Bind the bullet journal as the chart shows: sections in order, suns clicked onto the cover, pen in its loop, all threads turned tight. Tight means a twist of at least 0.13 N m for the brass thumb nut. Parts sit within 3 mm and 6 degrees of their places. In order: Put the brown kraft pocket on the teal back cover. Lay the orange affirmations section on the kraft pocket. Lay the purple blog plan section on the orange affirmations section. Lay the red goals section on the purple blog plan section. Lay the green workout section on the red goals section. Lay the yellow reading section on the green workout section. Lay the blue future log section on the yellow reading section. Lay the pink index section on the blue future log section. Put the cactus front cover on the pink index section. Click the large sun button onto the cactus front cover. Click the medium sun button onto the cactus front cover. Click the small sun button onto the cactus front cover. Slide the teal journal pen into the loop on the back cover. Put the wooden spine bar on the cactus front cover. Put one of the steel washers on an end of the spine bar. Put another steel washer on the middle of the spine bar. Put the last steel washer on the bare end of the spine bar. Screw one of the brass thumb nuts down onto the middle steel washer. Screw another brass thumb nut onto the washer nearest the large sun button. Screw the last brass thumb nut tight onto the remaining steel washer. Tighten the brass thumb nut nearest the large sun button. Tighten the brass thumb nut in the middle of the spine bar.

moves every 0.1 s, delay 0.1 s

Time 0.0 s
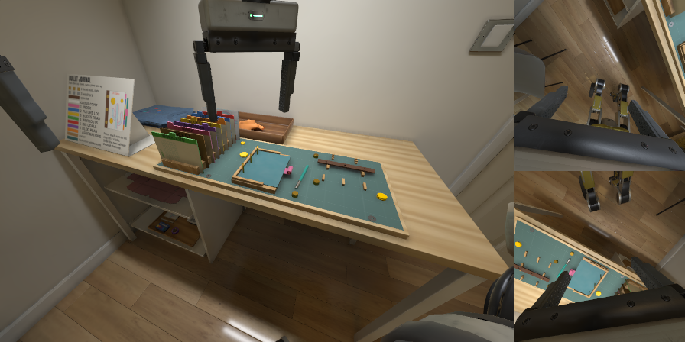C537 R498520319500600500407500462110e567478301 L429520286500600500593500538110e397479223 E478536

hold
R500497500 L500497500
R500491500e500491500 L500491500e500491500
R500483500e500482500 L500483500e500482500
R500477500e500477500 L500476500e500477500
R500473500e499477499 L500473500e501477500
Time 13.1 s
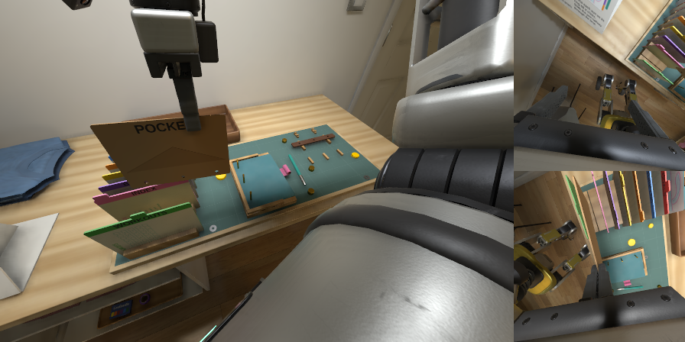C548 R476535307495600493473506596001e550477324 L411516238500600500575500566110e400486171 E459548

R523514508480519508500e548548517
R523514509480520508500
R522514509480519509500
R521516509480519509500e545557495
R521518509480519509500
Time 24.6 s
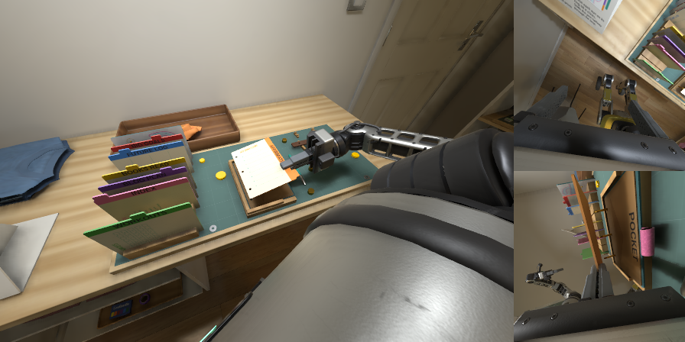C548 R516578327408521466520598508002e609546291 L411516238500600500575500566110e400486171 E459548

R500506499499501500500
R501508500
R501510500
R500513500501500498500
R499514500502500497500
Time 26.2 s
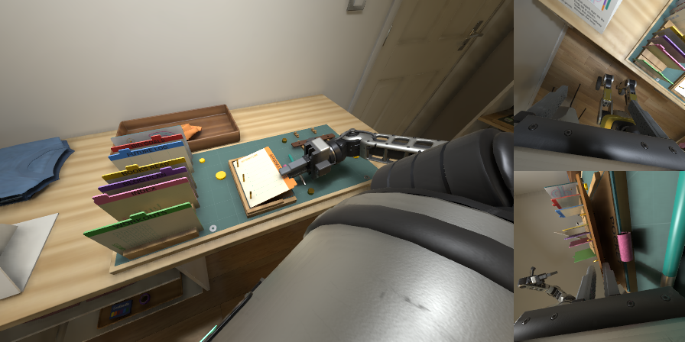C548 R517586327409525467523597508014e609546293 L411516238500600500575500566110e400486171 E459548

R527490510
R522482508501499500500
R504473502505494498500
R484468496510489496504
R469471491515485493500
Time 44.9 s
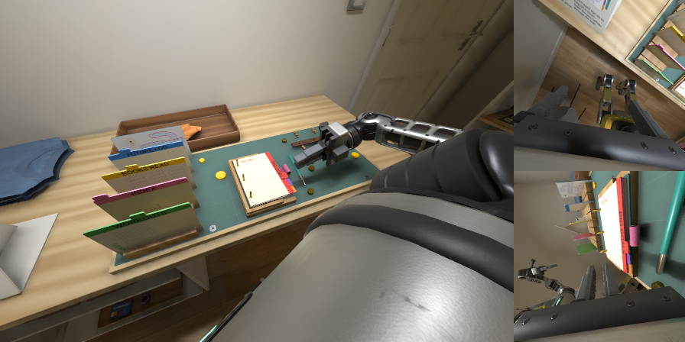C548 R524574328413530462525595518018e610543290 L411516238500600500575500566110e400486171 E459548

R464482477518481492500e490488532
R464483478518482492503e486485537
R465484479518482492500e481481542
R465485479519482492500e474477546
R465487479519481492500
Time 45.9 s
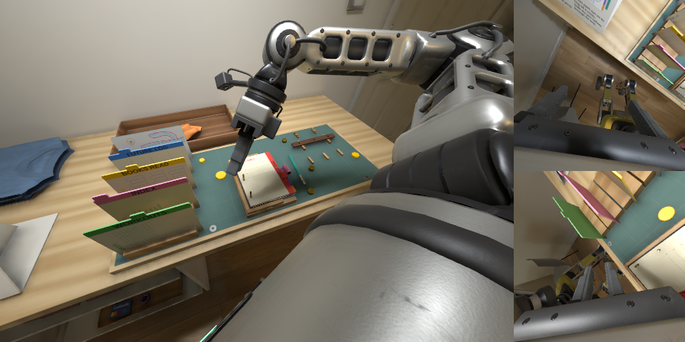C548 R487559306463583457511549586024e579517332 L411516238500600500575500566110e400486171 E459548

R465498482518482492500
R465499482519482492500
R465499482519481492500
R465500483518482492500
R468504485516484492500
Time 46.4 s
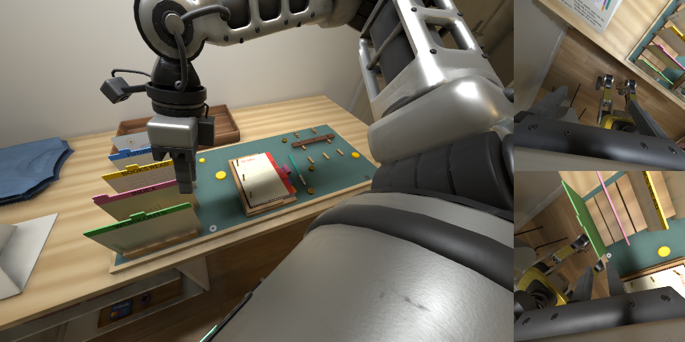C548 R468558296489598481484517597024e539496337 L411516238500600500575500566110e400486171 E459548

R472509487514486494500e445485478
R483513492508491497500
R494515498503496499500
R500510501
R501504500
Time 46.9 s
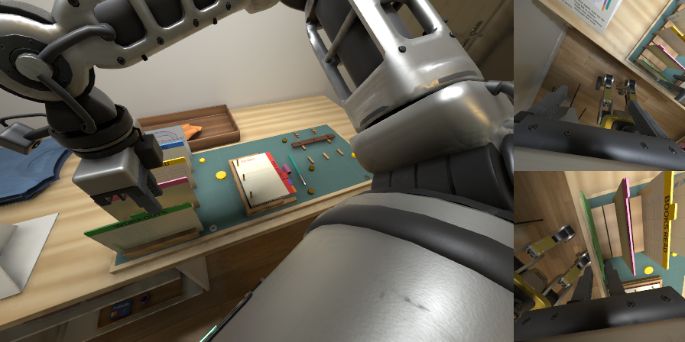C548 R457563291500600500465500594024e515491329 L411516238500600500575500566110e400486171 E459548

hold
hold
R500509500
R500517500
R500521500
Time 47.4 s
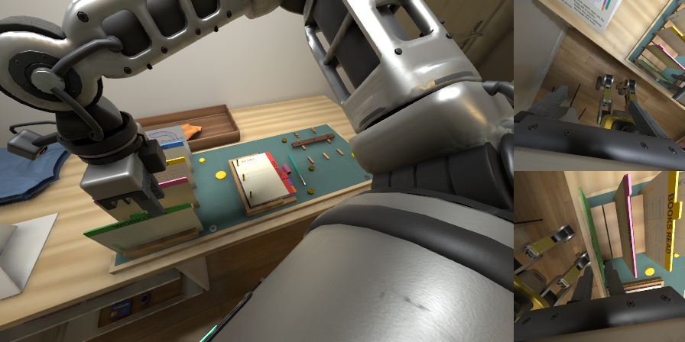C548 R457565291500600500465500594024e515492330 L411516238500600500575500566110e400486171 E459548

R500519500
R500512500
hold
hold
R500500500500500500476
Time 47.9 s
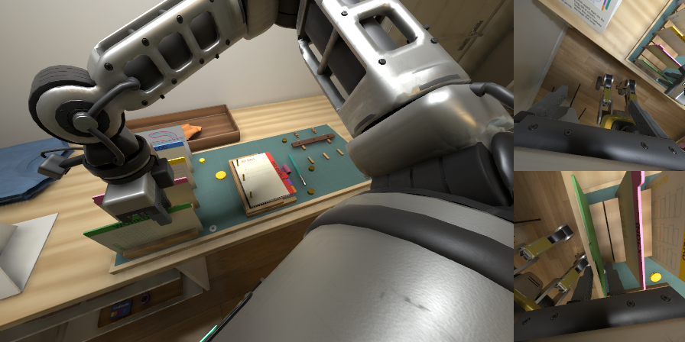C548 R457573291500600500465500594024e513495331 L411516238500600500575500566110e400486171 E459548

hold
hold
hold
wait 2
R503481501
R507462503
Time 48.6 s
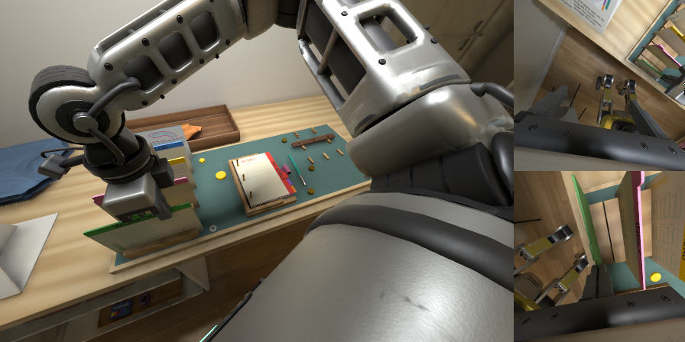C548 R457573291500600500465500594002e512495331 L411516238500600500575500566110e400486171 E459548

R519449507e532477499
R530445511
R535443512
R536446513499501500500
R535457514495505502500
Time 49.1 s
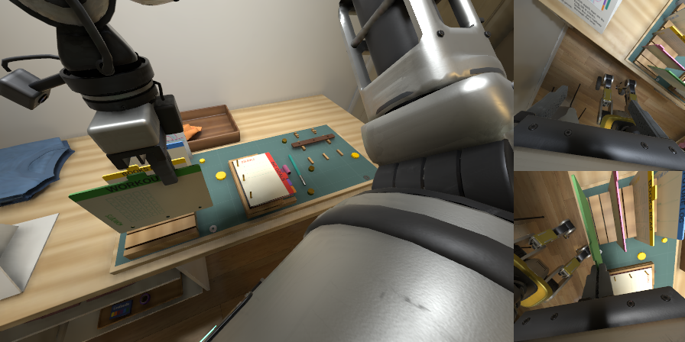C548 R468547295499600500465500594002e531486331 L411516238500600500575500566110e400486171 E459548

R534472514490510504500
R530491514485515506500
R524506513482518508500
R521513513480519509500
R521514513480519509500
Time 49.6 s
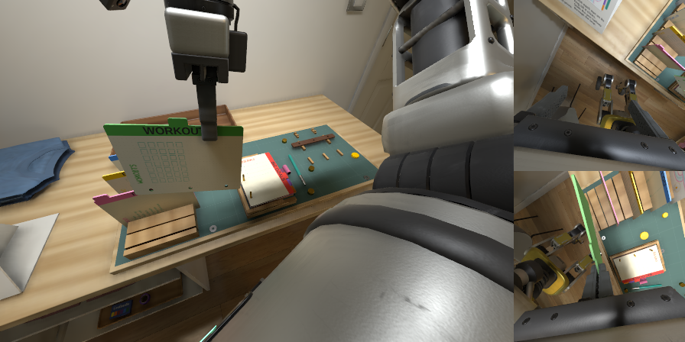C548 R484536302488597480484518597002e559495334 L411516238500600500575500566110e400486171 E459548

R521515513480519508500
R520516513480518508500
R520517513480519509500
R520519514481519509500
R519522514481519509500
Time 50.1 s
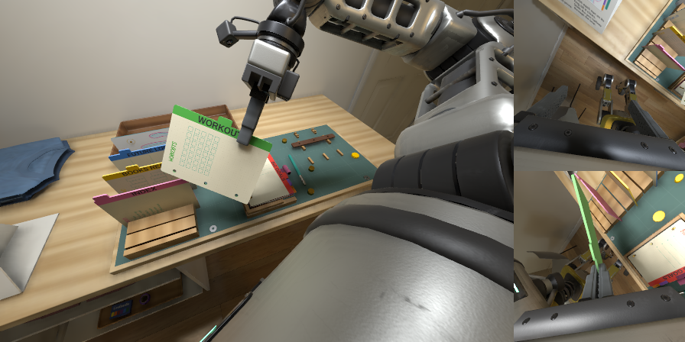C548 R494543309464583457509549587002e586519327 L411516238500600500575500566110e400486171 E459548

R519524515481519509500e534537461
R519526515481519509500
R518527515480519509500
R518529516480519509500
R519530517481519509500
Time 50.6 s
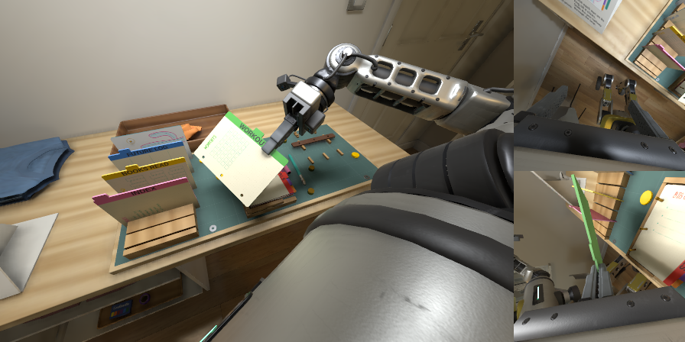C548 R506557317432553450525582552002e604537307 L411516238500600500575500566110e400486171 E459548

R519531517481519509500e510517468
R518530516481518509500e506518473
R515527513485514507500
R511524509490510504500
R505517505495505502500
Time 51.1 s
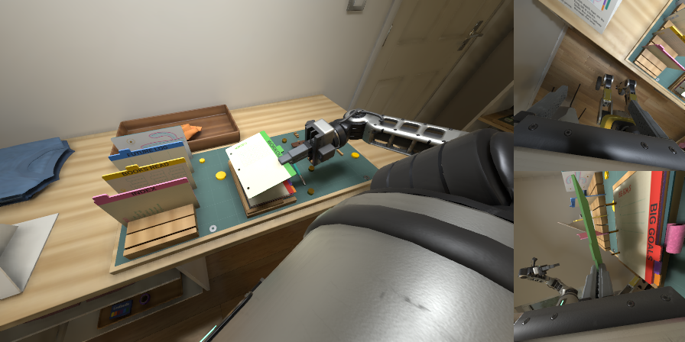C548 R515573326410524463521597513002e609546291 L411516238500600500575500566110e400486171 E459548

R501510502
R500505501
hold
hold
hold
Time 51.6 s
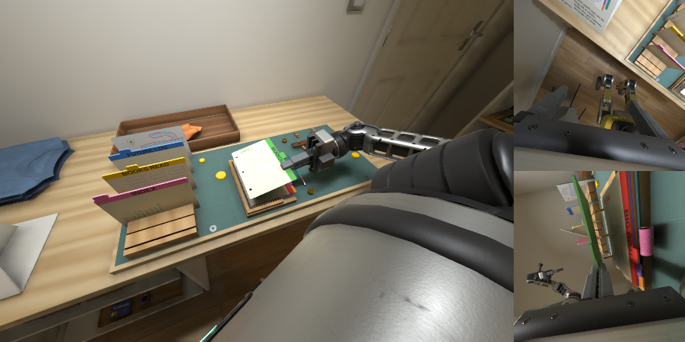C548 R517579327408521466519598508002e609547291 L411516238500600500575500566110e400486171 E459548

R500502500
R500506500499501500500
R500508500
R500509500500500500500
R499511500501500499500
R499513500501500498500e499503501
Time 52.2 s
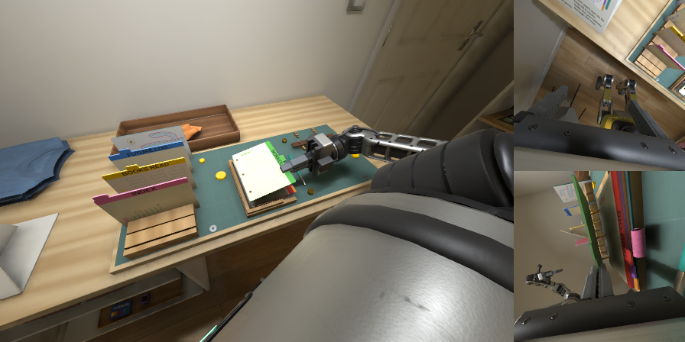C548 R517582327408521466520598507002e609547291 L411516238500600500575500566110e400486171 E459548

R500509499
hold
hold
hold
R500500500500500500512
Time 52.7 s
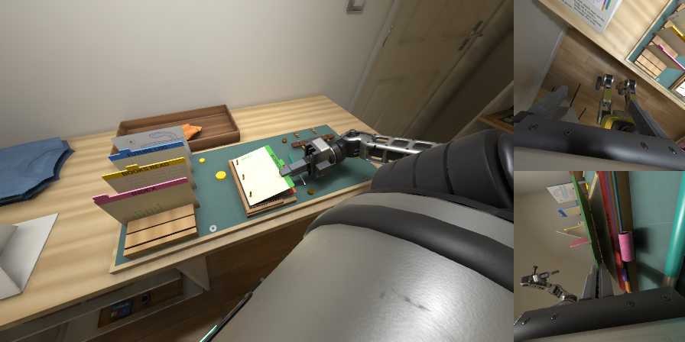C548 R516585327409523466521597508002e608548292 L411516238500600500575500566110e400486171 E459548

hold
hold
hold
R506500503
R518500507
R526495510
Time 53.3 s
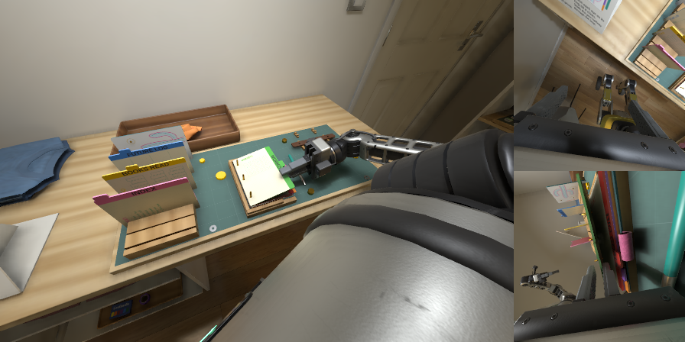C548 R517585327409523466521597508014e608548292 L411516238500600500575500566110e400486171 E459548

R527486510
R513476506503497499500e503495496
R493469500508492496500e500492507
R474469495513487494504e496488521
R464476493516484492500e491484534
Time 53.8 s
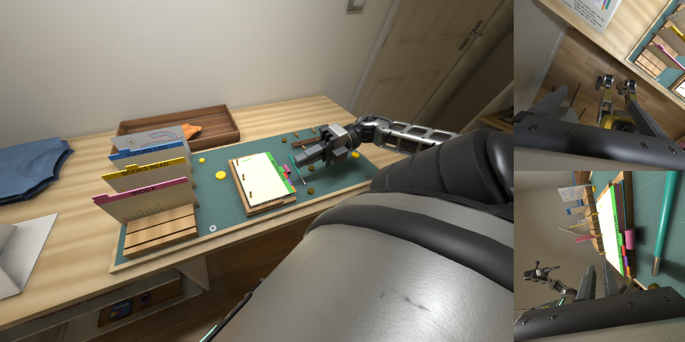C548 R526578331410525465522597512014e609545290 L411516238500600500575500566110e400486171 E459548

R460481493518482492500e485482543
R458482493519481492500e480477547
R458483493519482492504e473475548
R459485493518482491500
R460487495519482491500
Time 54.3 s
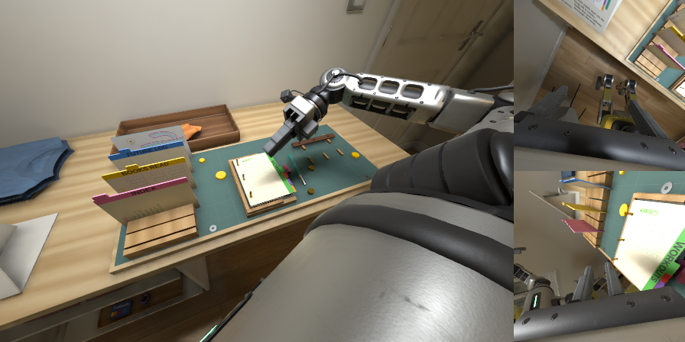C548 R504565327432554450526581553022e600534313 L411516238500600500575500566110e400486171 E459548

R460489495519482492500
R460490496518482492500
R460492496518482492500
R459494497519482492500
R459496497519482492500
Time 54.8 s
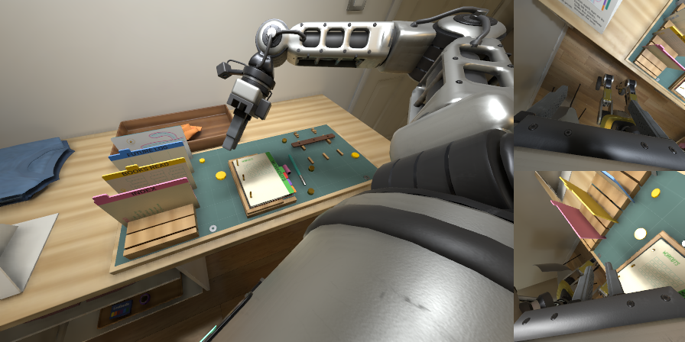C548 R485560325457578454515557581022e575514334 L411516238500600500575500566110e400486171 E459548

R460497497519482492500e435465508
R460499497519482491500
R459499498519482492500
R459500498518482492500
R461502499518483492500
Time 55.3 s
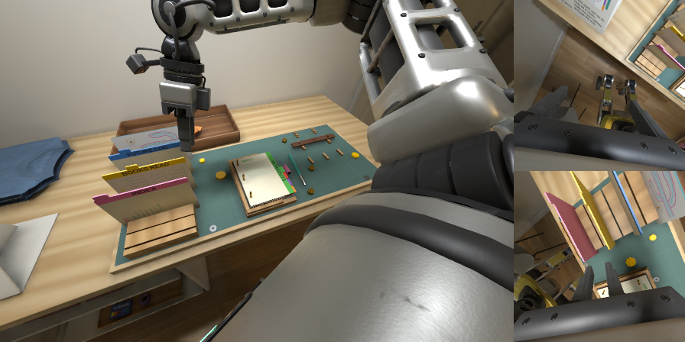C548 R460558323486596478487521597022e540497338 L411516238500600500575500566110e400486171 E459548

R464506499516484493500
R474511499512489495500
R488515500506495498500
R497513501
hold
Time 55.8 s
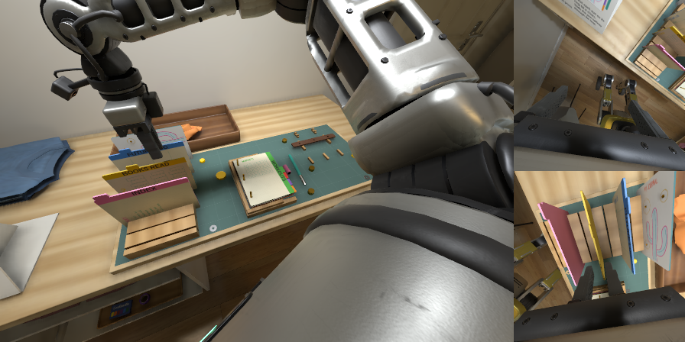C548 R445562323500600500466500594022e515494331 L411516238500600500575500566110e400486171 E459548

R501502500500500500500
hold
hold
R500508500
R500517500
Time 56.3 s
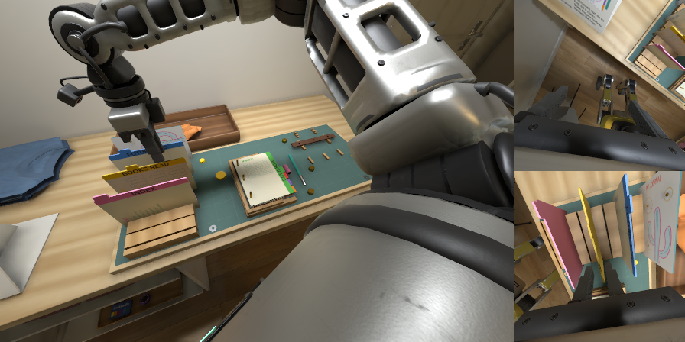C548 R445564323500600500466500594022e515495332 L411516238500600500575500566110e400486171 E459548

R500522500
R500520500
R500512500
R500504500
hold
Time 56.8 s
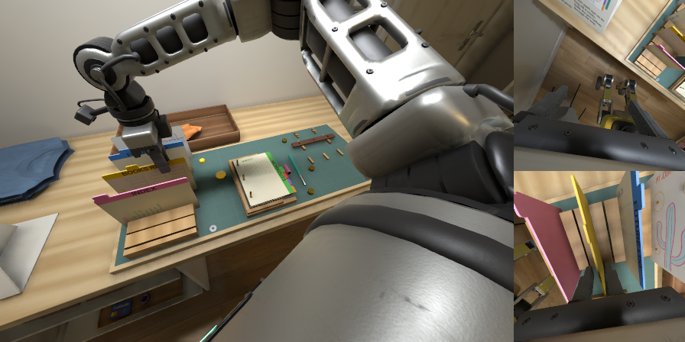C548 R445573323500600500466500594022e514499333 L411516238500600500575500566110e400486171 E459548

R500500500500500500478
hold
hold
hold
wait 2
R503481501e506489497
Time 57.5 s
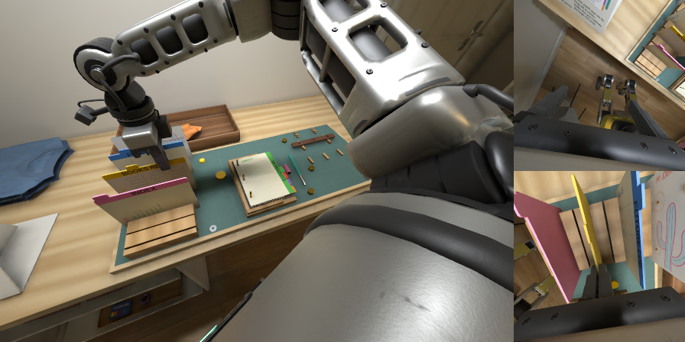C548 R445573323500600500465500594002e514499333 L411516238500600500575500566110e400486171 E459548

R507462503e513481496
R518448507e526477498
R530445511e536478499
R535443512e540480498
R536445512499501500500e539485497
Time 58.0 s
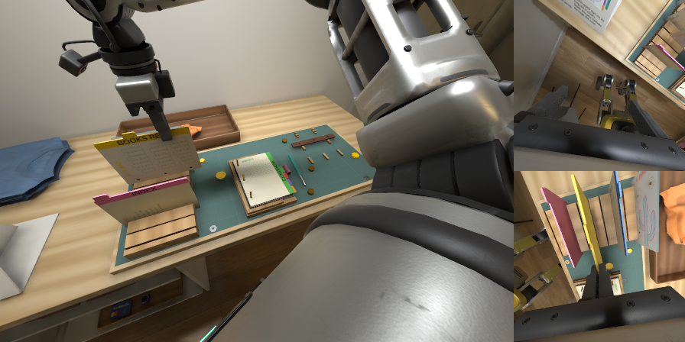C548 R454550326500600500466500594002e524490332 L411516238500600500575500566110e400486171 E459548

R537456509495505502500e541493500
R537472505490509504500e545503504
R534492500484514507500e547514507
R530506497481518508500
R528513496480519508500
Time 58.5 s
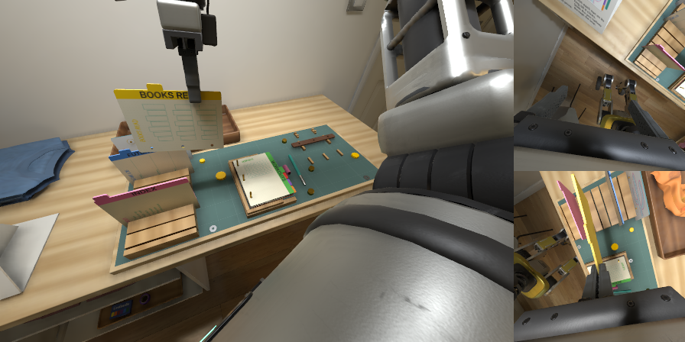C548 R473535329490598483481514597002e548489333 L411516238500600500575500566110e400486171 E459548

R527514495480519509500
R527515495480519509500
R527515496480519509500
R526517497480519509500
R525520498480518509500
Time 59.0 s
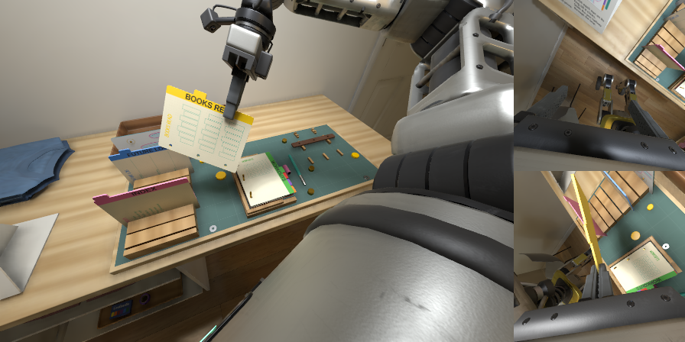C548 R488543327463583458509549587002e574507333 L411516238500600500575500566110e400486171 E459548

R525522498480518509500
R525524499480519509500
R525526499480519509500
R524528499480519509500e533541458
R524529500481519509500e527537456
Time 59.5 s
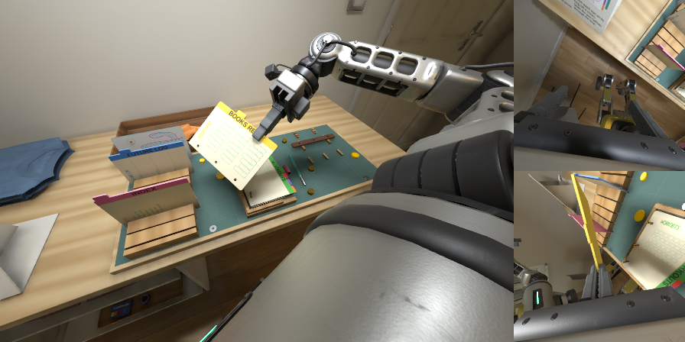C548 R501556326434556449524579556002e597530318 L411516238500600500575500566110e400486171 E459548

R524529501481518509500e522532455
R525530502481518509500e517526455
R523530502481518509500e512523458
R519528501485515507500
R514524501490510504500
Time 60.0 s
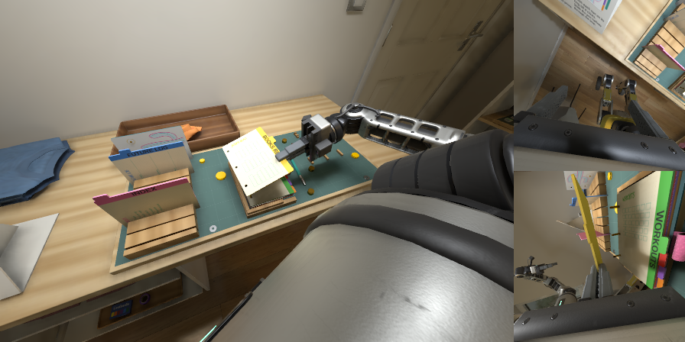C548 R514572326411526462521596516002e608547294 L411516238500600500575500566110e400486171 E459548

R507517501495505502500
R502510501
R500505501
hold
R500500500500500500500
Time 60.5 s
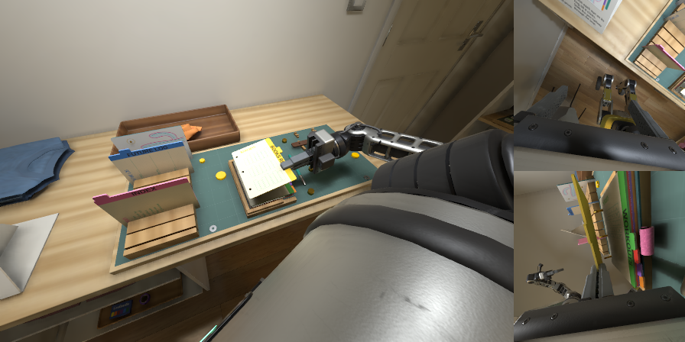C548 R517579327408521466519598508002e608550289 L411516238500600500575500566110e400486171 E459548

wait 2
R500502499
R500506499
R500508500
R500508500
R500510500
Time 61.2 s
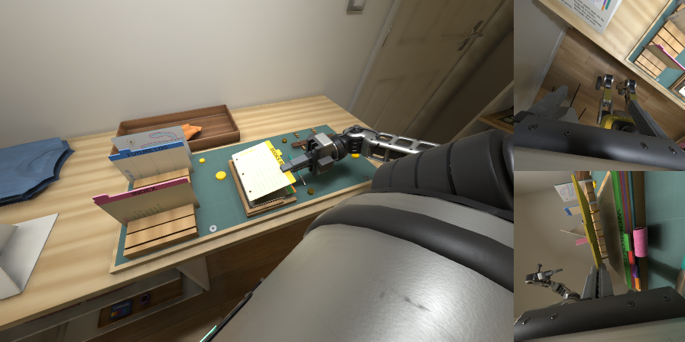C548 R516581327408521466519598508002e608550289 L411516238500600500575500566110e400486171 E459548

R500512500500500499500e498504502
R499508501
R500503500
hold
R500500500
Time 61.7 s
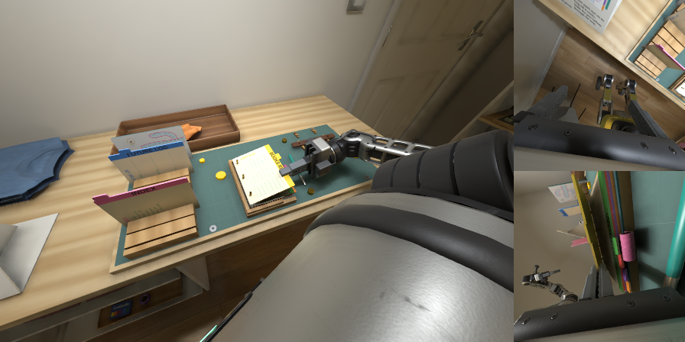C548 R516585327408522466520598508002e608551290 L411516238500600500575500566110e400486171 E459548

hold
hold
R500500500500500500512
hold
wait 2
R507500502
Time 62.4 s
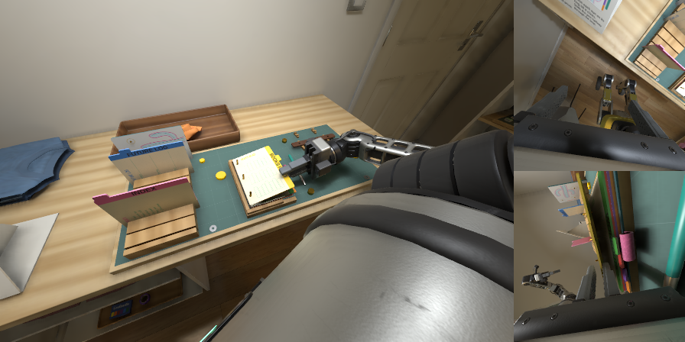C548 R516585327408522466520598508014e608551290 L411516238500600500575500566110e400486171 E459548

R518500507
R526495510
R526486510e503497493
R513476507503497499500e502495499
R491469503508492496500e499490514
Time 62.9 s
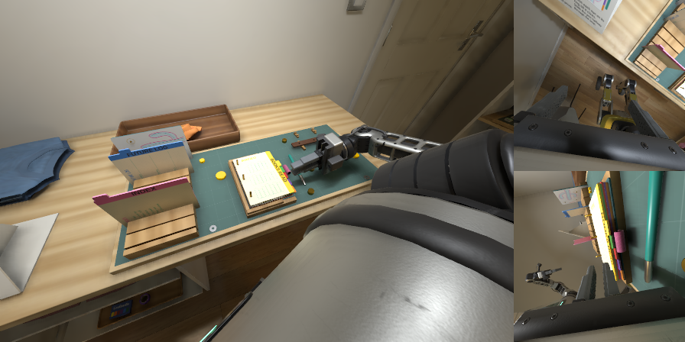C548 R526582330408522466520598507014e609550288 L411516238500600500575500566110e400486171 E459548

R472469501513486494504
R461476500516483493500
R457481501518482492500e484466551
R456483501519482491500e477461553
R456484500519482491504
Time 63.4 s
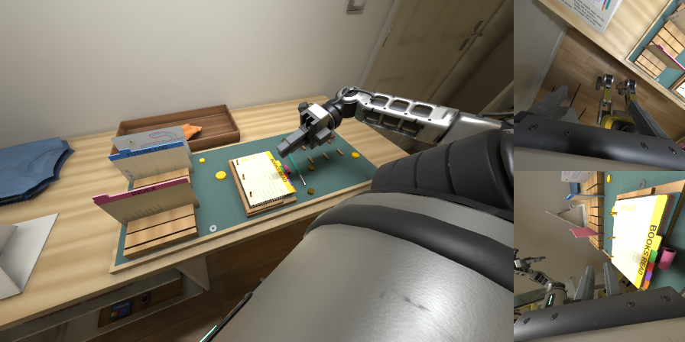C548 R512568332422541453525590536018e604539305 L411516238500600500575500566110e400486171 E459548

R456485501519482492500
R456487503519482492500
R457489504519482492500
R457490503519483492500
R457492503519483491500e441462525
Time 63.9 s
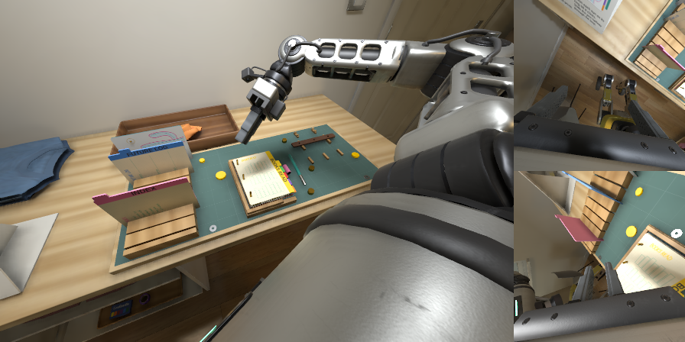C548 R488561333448570450519566573022e583520330 L411516238500600500575500566110e400486171 E459548

R457494504519482491500e437464519
R456496505519482492500e435468512
R456498505519482492500
R457499506520482492500
R457500506519482492500
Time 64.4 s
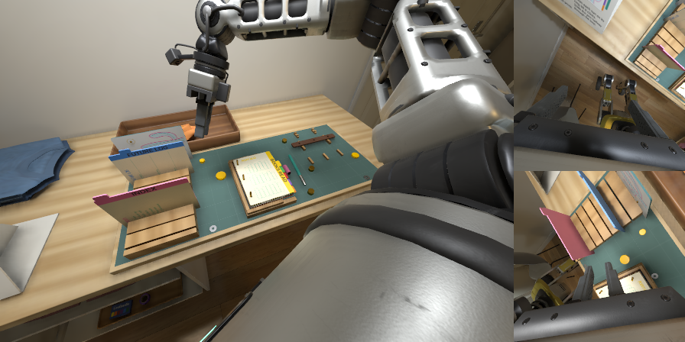C548 R465558335476591466498535594022e549502339 L411516238500600500575500566110e400486171 E459548

R456500506519482491500
R458503506518483492500
R462507506517485493500
R473511505512489495500
R487515502506494498500
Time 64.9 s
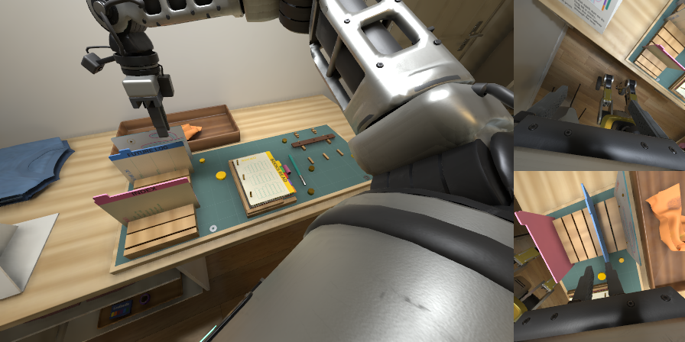C548 R444559338496600492473507596022e515497333 L411516238500600500575500566110e400486171 E459548

R497513502
R501507501
hold
hold
hold
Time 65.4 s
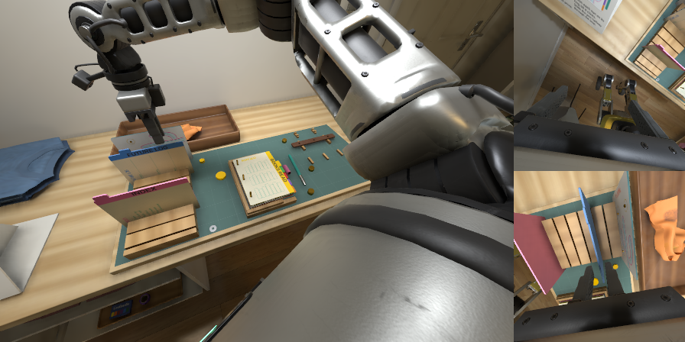C548 R439564339500600500465500594022e510499332 L411516238500600500575500566110e400486171 E459548

R500509500
R499518500e497504500
R500522500
R500519500
R500512500
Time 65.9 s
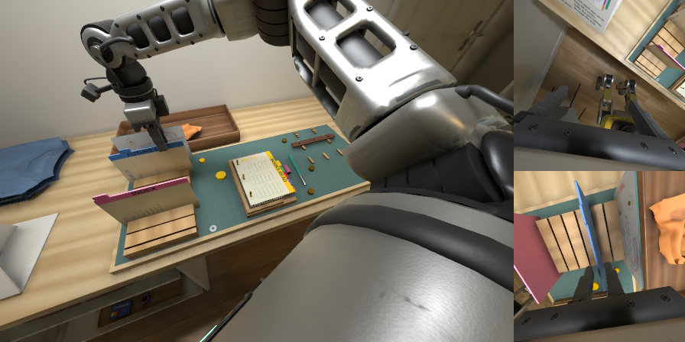C548 R439570339500600500465500594022e509500332 L411516238500600500575500566110e400486171 E459548

hold
R500500500
R500500500500500500478
hold
hold
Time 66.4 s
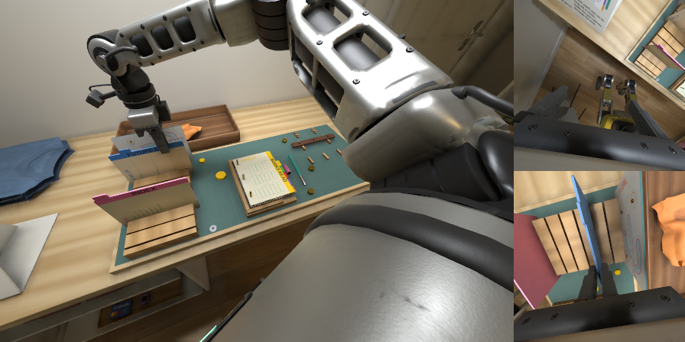C548 R439573339500600500465500594002e509502332 L411516238500600500575500566110e400486171 E459548

hold
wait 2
R503481501
R508462503
R519448507
R530445511
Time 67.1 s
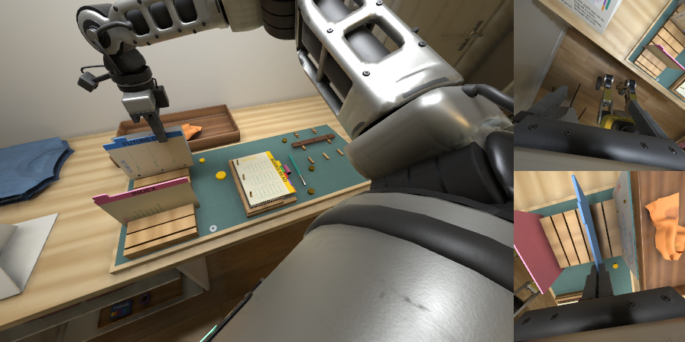C548 R441562340500600500465500594002e512498332 L411516238500600500575500566110e400486171 E459548

R535442513
R536445512499501500500e533478497
R538457506495505502500
R539472500490510504500
R537492494484514506500
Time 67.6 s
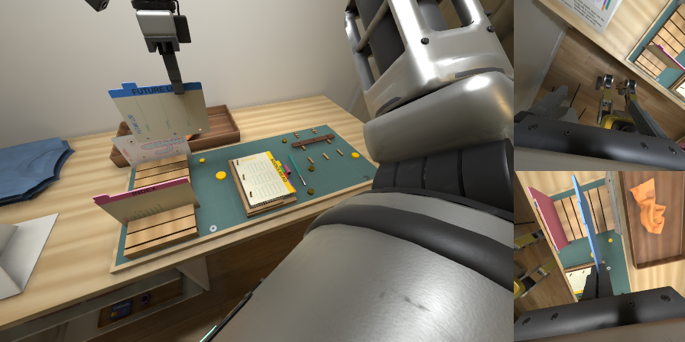C548 R461536345497600495470504595002e530487332 L411516238500600500575500566110e400486171 E459548

R533506489481517508500
R530513486480519509500
R530513486480520509500
R530514487479519509500
R530516488479519509500
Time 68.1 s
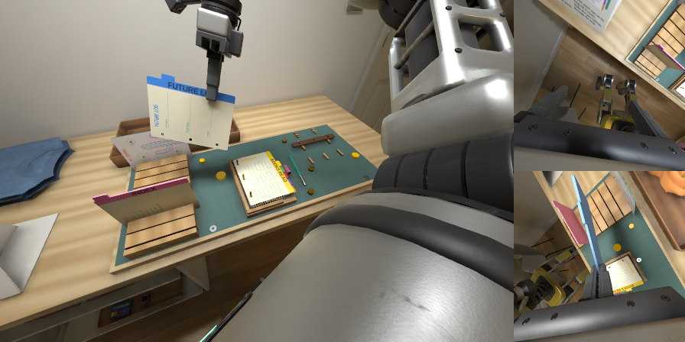C548 R478539338475591466499535594002e557497336 L411516238500600500575500566110e400486171 E459548

R529518489480519509500
R528519489480519509500
R528522490480518509500
R528524491480518509500
R527526491480519509500
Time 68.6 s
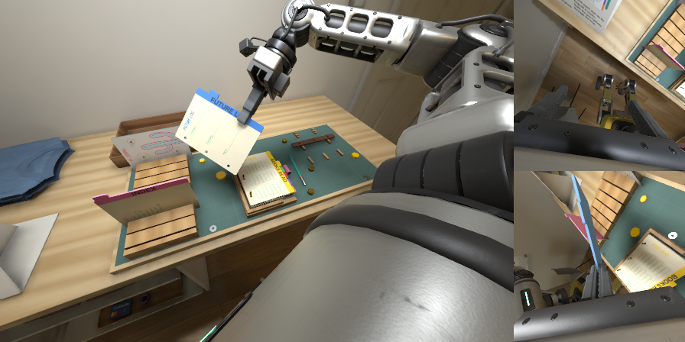C548 R493550333446568450520568570002e585518329 L411516238500600500575500566110e400486171 E459548

R527528492480519509500
R527529493480519509500
R527529493481519509500
R527530494481519509500e522529452
R527530494481518509500
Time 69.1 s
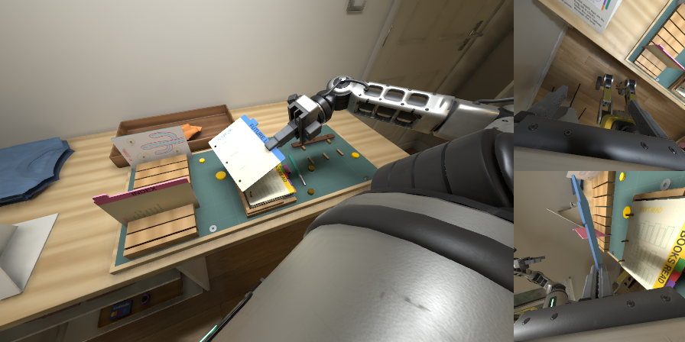C548 R507564329421540454525590536002e604538306 L411516238500600500575500566110e400486171 E459548

R522527496485514507500
R515524497490510505500
R507517499495505502500
R502511500
hold
